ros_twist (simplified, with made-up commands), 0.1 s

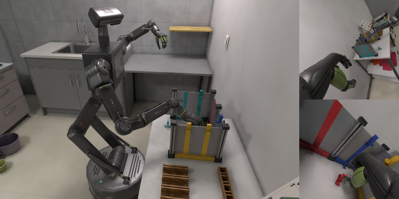R 598 -228 80, 27 -10 -96, 93 -23 29, 16, tips 15 25 124, 15 69 126, 6 43 74, -10 40 66, -21 39 60. L 341 426 387, 22 -26 -94, -60 72 -35, 44, tips 15 -17 124, 23 -76 125, 6 -76 125, -10 -40 66, -21 -39 60. Base. Camera 427 -1115 793, -10 86 -50, 99 12 0

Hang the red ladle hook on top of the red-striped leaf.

right_twist: {linear: {x: -0.003, y: -0.022, z: -0.042}, angular: {x: 0.10, y: 0.06, z: -0.28}}
right_gripper: {position: 0.017}
right_thumb: {thumb_x: 0.000, thumb_y: 0.000, thumb_z: 0.000}
right_index: {index_x: 0.000, index_y: 0.000, index_z: 0.000}
right_middle: {middle_x: 0.000, middle_y: 0.000, middle_z: 0.000}
right_ring: {ring_x: 0.000, ring_y: 0.000, ring_z: 0.000}
right_little: {little_x: 0.000, little_y: 0.000, little_z: 0.000}
left_twist: {linear: {x: 0.000, y: 0.000, z: 0.000}, angular: {x: 0.00, y: 0.00, z: 0.00}}
left_gripper: {position: 0.045}
left_thumb: {thumb_x: 0.000, thumb_y: 0.000, thumb_z: 0.000}
left_index: {index_x: 0.000, index_y: 0.000, index_z: 0.000}
left_middle: {middle_x: 0.000, middle_y: 0.000, middle_z: 0.000}
left_ring: {ring_x: 0.000, ring_y: 0.000, ring_z: 0.000}
left_little: {little_x: 0.000, little_y: 0.000, little_z: 0.000}
cmd_vel: {linear: {x: 0.000, y: 0.000}, angular: {z: 0.00}}
